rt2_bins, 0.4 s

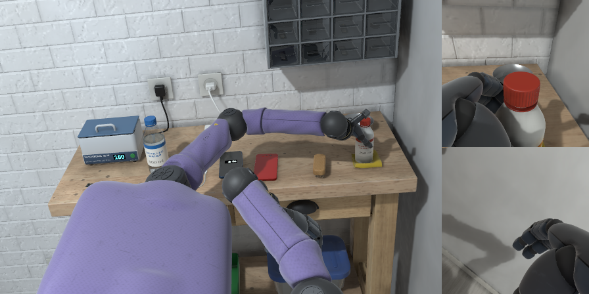R 410 58 128, 0 0 -100, 100 0 0, 83, tips 17 -11 104, 26 92 107, 7 92 107. L 668 569 79, 65 12 -75, 18 -98 0, 47, tips 17 -6 105, 26 -69 107, 7 -69 107. Camera 356 -773 864, -8 86 -50, 99 3 -11

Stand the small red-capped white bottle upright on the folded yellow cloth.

0 128 128 128 128 128 128 0 128 128 128 128 128 128 128 128 128 128 128 128 128 128 128 30 128 136 128 128 117 128 128 116 128
